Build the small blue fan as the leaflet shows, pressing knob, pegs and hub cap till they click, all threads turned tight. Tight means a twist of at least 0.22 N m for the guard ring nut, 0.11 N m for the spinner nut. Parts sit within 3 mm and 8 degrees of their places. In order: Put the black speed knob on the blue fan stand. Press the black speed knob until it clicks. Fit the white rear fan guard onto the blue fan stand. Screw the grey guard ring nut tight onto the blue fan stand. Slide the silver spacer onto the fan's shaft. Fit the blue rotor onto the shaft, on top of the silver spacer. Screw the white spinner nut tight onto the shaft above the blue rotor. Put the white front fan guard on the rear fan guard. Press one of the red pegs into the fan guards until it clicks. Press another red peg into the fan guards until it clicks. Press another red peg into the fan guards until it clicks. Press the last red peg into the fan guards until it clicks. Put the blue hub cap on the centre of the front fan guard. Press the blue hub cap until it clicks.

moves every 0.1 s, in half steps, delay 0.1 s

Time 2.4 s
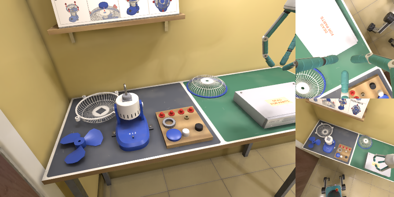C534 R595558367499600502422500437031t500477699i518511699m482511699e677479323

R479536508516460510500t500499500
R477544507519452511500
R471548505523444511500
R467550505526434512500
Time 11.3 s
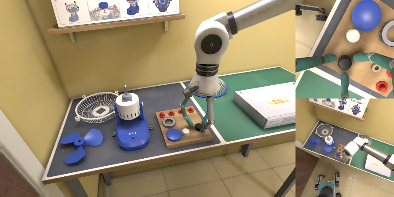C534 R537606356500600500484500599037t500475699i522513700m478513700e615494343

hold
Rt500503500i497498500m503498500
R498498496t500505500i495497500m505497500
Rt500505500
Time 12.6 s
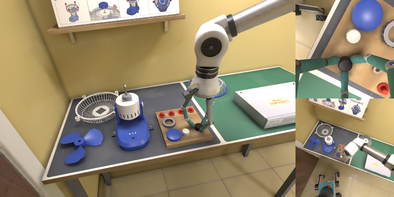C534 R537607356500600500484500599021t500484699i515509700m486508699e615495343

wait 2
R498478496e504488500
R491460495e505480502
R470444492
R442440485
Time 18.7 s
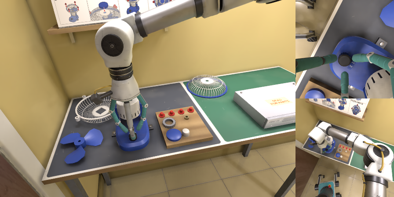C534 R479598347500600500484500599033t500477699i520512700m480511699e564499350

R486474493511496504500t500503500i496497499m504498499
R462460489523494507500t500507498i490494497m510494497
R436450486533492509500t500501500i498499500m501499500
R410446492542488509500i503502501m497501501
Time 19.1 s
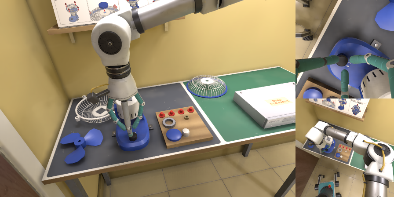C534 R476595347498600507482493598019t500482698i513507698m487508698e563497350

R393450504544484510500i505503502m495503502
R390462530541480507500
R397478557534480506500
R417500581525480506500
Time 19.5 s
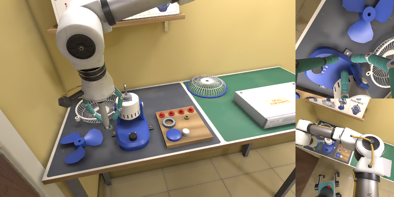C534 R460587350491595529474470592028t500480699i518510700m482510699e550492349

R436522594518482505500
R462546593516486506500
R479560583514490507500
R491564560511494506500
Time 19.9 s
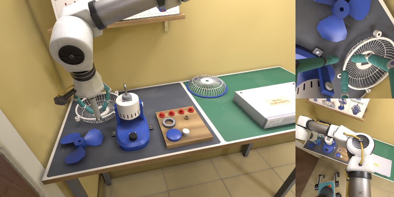C534 R449591365486592537467460586028t500480699i518510700m482510699e543493346

R493554541
R494536520
hold
hold
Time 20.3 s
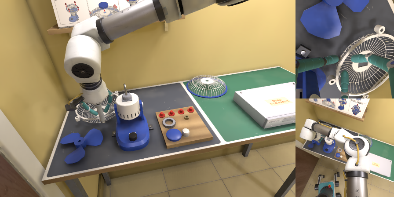C534 R448599372484590540466456583028t500480699i518510700m482510699e542498345

R501500497
hold
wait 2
R501512502
R501526506
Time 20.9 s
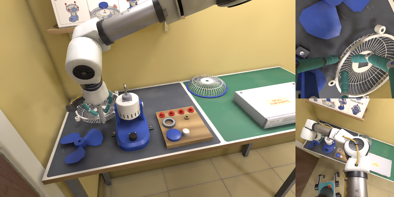C534 R448600373484590541466456583028t500480699i518510700m482510699e542499345

R500536509
R497536512
R495524509
hold
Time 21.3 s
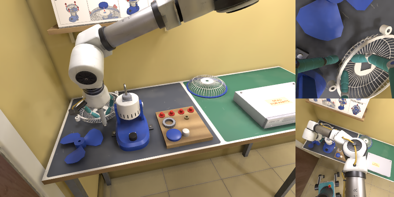C534 R448605374484590540466456583028t500480699i518510700m482510699e541501344

hold
Rt500502500i497498500m502499500
Rt500504500i495497500m504498500
Rt500504500
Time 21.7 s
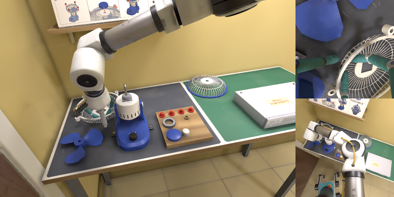C534 R447607375484590541466456583028t500480699i518510700m482510699e540502343

Rt500504500i495497500m504498500
Rt500504500i495497500m504497500
Rt500504500i495497500m504497500
Rt500504500i495497500m504497500
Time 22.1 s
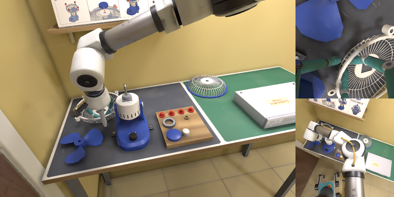C534 R447607375484590541466456583014t500486699i511506700m488507699e540502343

Rt500504500i495497500m504498500
Rt500499500i495497500m505497500
Rm505497500
Rm505497500
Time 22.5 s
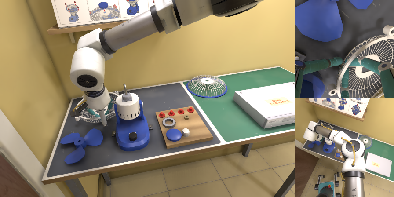C534 R447607375484590541466456583006t500488700i506504700m492505700e540502343

Rt500509497i488493495m511493495
Rt500529488i465480479m534480480
Rt500545476i447471459m551471460
Rt500548472i443468451m556468453
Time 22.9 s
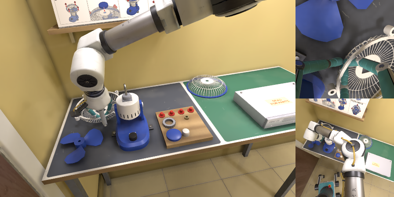C534 R447607375484590541466456583000t500489699i503500699m496502699e540502343

hold
Rt500544474
Rt500544475
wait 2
R501476497
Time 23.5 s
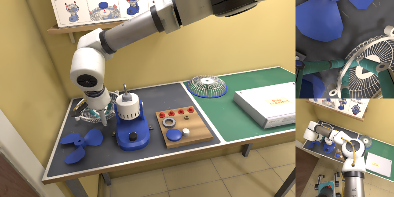C534 R447607375484590540466456583000t500493696i503501699m497503698e540502343

R501454497
R500428496502502499500
R500410491500506496500
R499390483500512491500
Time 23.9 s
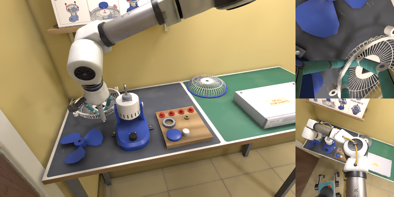C534 R448602375484590541466456583000t500493696i503501699m497503698e541500344

R502376472500514487500
R508370461501518484500
R518370449503522483500
R527374441504528485500
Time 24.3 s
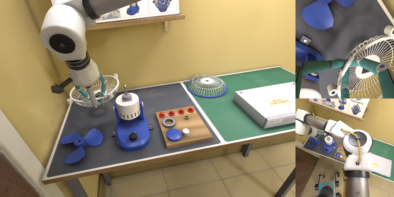C534 R449581371493591542470458586000t500493696i503501699m497503698e539490346

R537380434504534489500
R549392426503544496500
R560408421504556505500
R568432419504564514500
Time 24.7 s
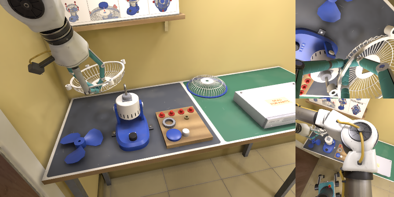C534 R454565362504590543482458589000t500493696i503501699m497503698e537479346

R569458421507568519500
R555480439507560519500
R538500458504546514500
R520526477502530508500
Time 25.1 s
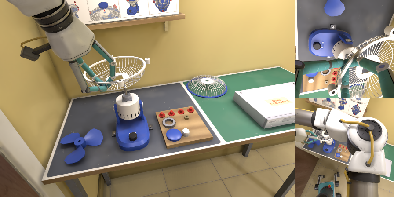C534 R466556350511590543521456587000t500493696i503501699m497503698e541476347

R507546488
R504558494
R500556496
R500540496502500499500
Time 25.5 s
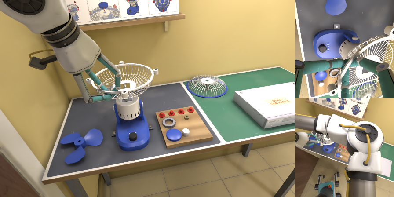C534 R468562348513590542530456585000t500493696i503501699m497503698e541480347

hold
hold
hold
hold
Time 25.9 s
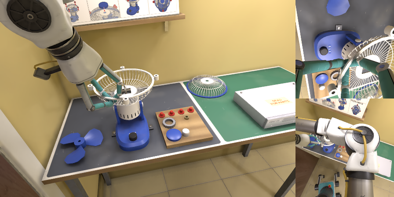C534 R468568348513590542530456585000t500493696i503501699m497503698e540483347

R499510498
R499522498
R499528498
R498528496
R500524496
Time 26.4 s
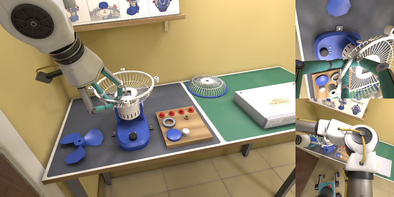C534 R468571348513590542530456585000t500493696i503501699m497503698e540484346

R501522497
R499514498
hold
hold
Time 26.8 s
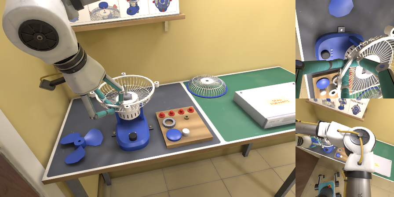C534 R468575348514590542530456585000t500493696i503501699m497503698e539486346

hold
hold
hold
R501500497t500523490i467481481m531482482
Rt500499500i500500501m500500501
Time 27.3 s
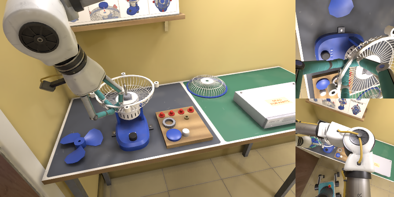C534 R468575348513590542530456585000t500493696i503502699m497503698e539486346

Ri501500500
Rt500499500i501501500m500501500
Rt500500499i501501499m499500499
Rt500499499i501501499
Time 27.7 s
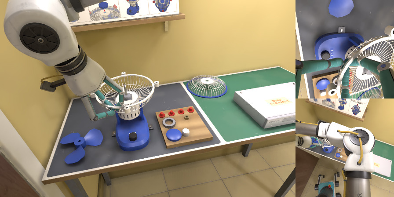C534 R468575348513590542530456585003t500490697i505503700m495505700e539486346

Rt500492501i508504499m492504499
Rt500488503i510505500m492504500
Rm493503500
Rt500498501
